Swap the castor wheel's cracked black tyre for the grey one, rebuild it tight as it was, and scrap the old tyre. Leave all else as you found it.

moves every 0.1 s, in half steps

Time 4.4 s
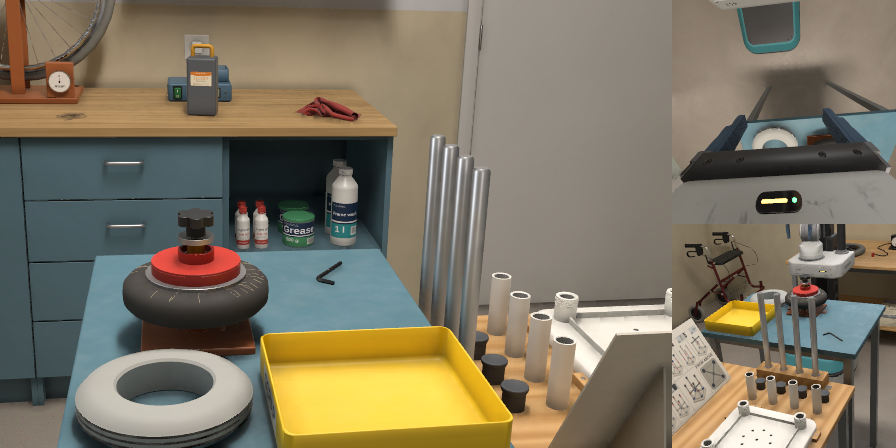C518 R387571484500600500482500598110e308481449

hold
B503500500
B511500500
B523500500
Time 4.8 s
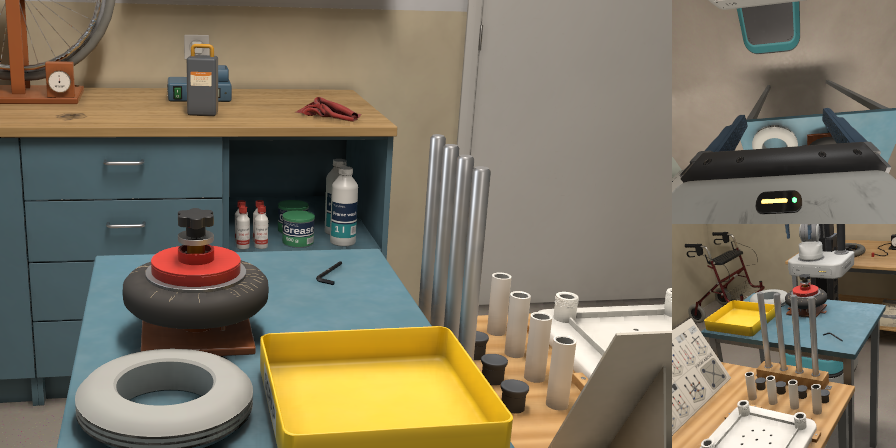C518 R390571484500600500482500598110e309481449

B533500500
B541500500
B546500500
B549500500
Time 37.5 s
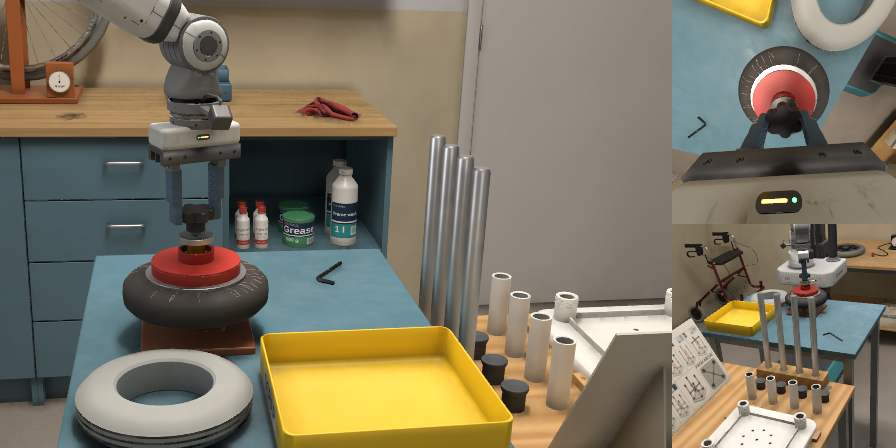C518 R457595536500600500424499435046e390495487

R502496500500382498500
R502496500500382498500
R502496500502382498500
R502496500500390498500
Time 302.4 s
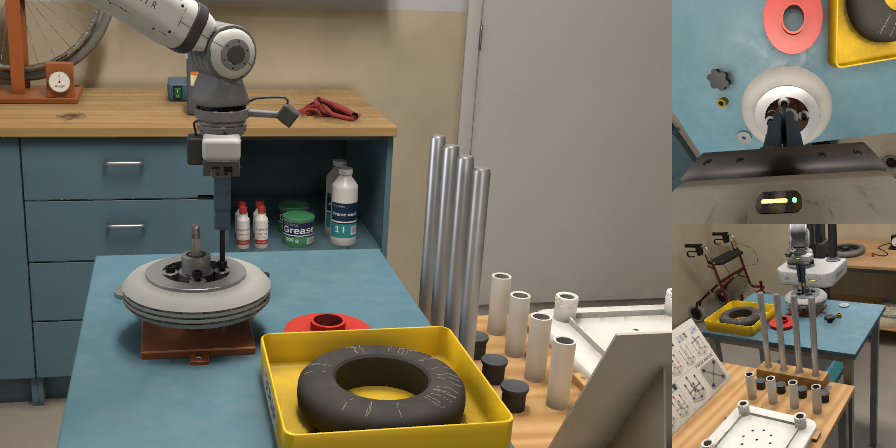C518 R466598538500600500511500401006e397499490

hold
R500500500
hold
R500500500500506500500
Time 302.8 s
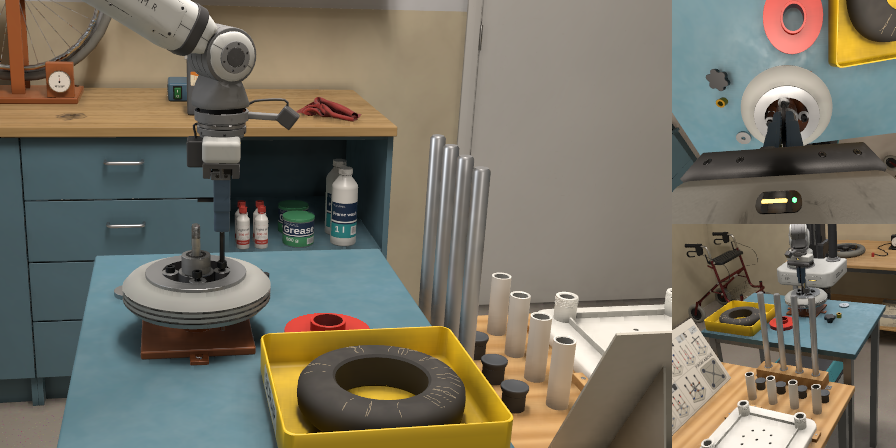C518 R466598538500600500511500401006e397499490

R500498500500546500500
R500498500500590500500
R500500500500614500500
R500500500500620500500
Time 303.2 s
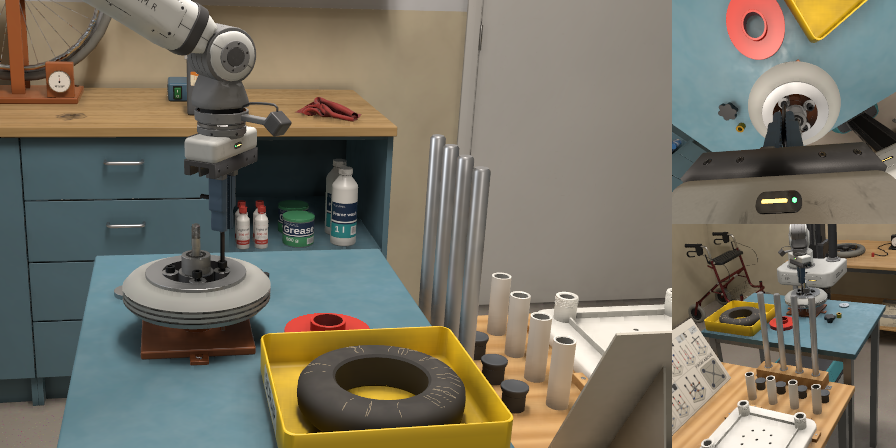C518 R466598538500600500450500413006e397499490

R498500500500620500500
R498500500500620500500
R500500500500620500500
R500498500500620502500
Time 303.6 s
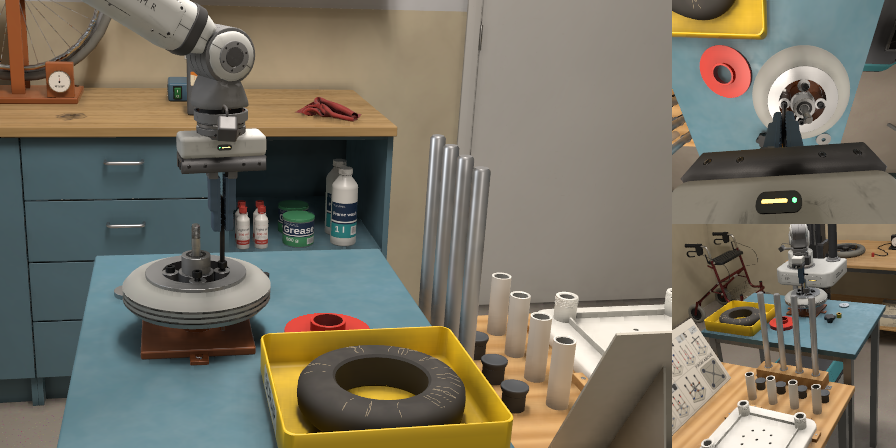C518 R466598538500600500402500481006e397499490

R500498500502620502500
R498498498502620500500
R498498500500622500500
R498498500500622502500
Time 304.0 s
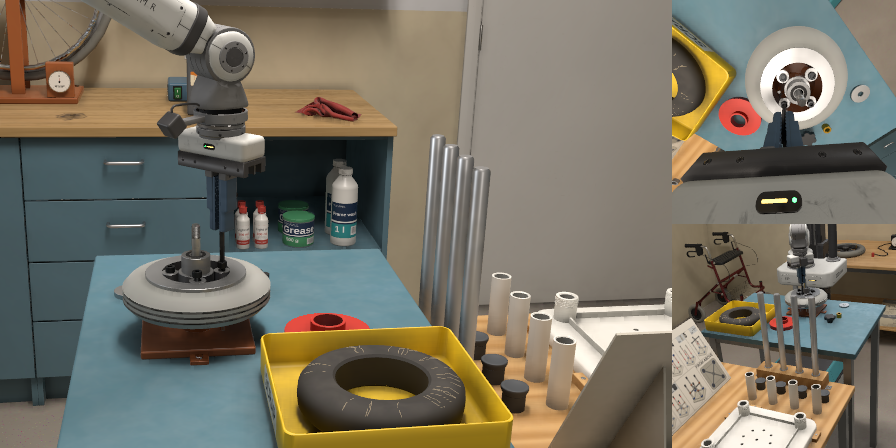C518 R466598538500600500421500562006e397499490

R500500500500620502500
R498500500502620500500
R498500500500620500500
R498500500500620502500
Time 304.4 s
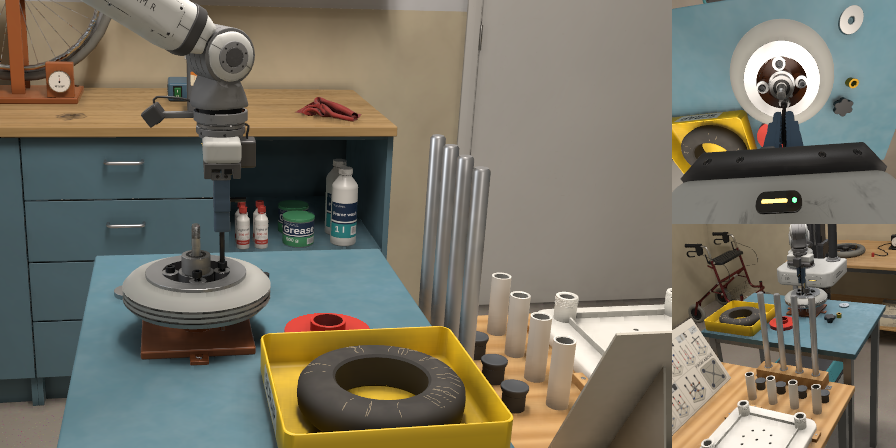C518 R466598538500600500495500600006e397499490

R500500500500620502500
R500500500502620500500
R498498500502620500500
R498498500502620500500
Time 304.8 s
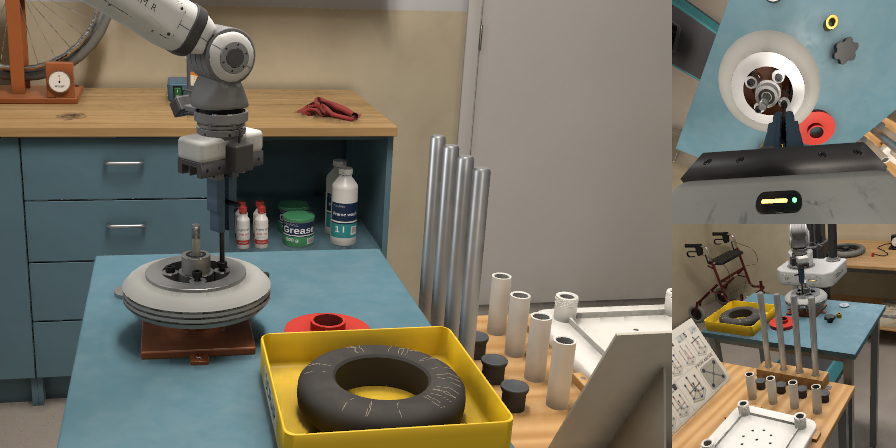C518 R466598538500600500572500569006e397499490

R500498500500622502500
R500498500500622502500
R500498500500620500500
R498498500500620500500
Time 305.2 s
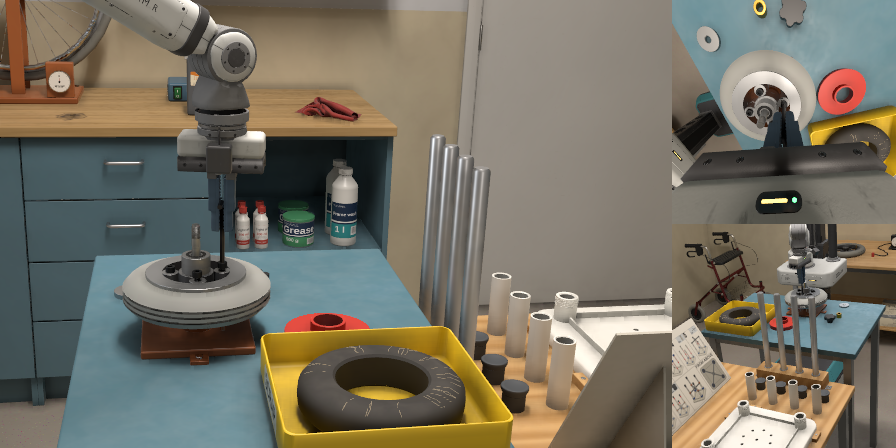C518 R466598538500600500600500491006e397500490

R500498500500620500500
R500498498502612500500
R500492498500572500500
R498486498500522500500
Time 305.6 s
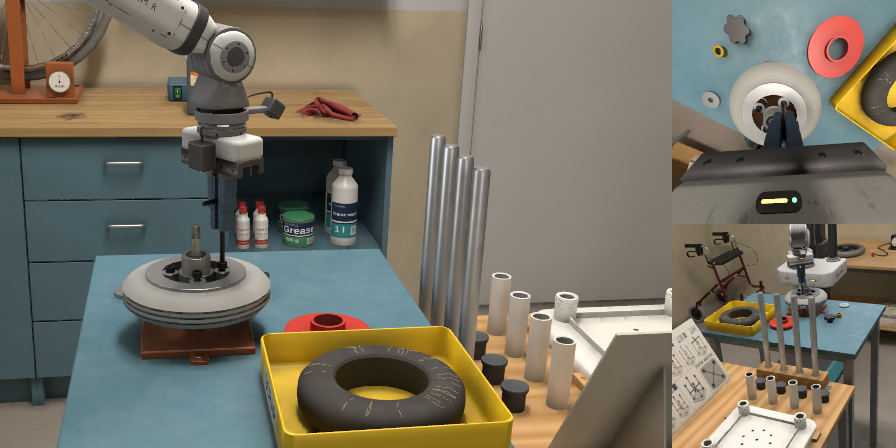C518 R466598538500600500575500434006e397499490

R498486500500458500500
R500494500500406498500
R500500500500382498500
R500502500498378500500
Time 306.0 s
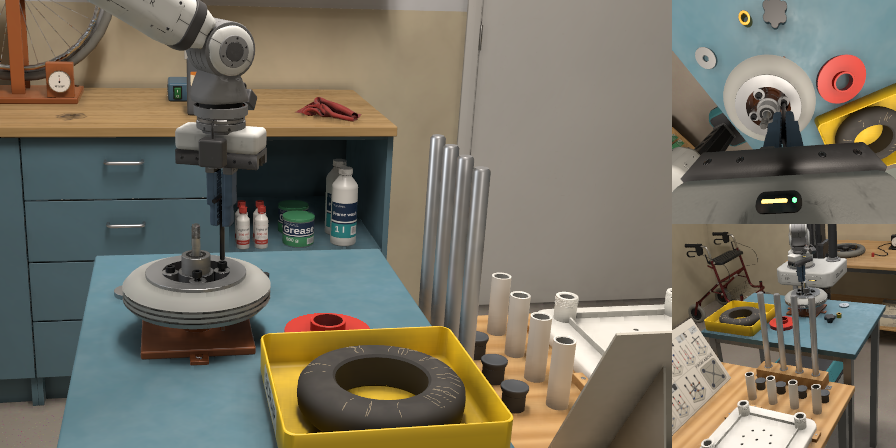C518 R466596538500600500600500491006e396499490

R500500500498378500500
R500500500500376500500
R500500500500376500500
R500498498500376500500
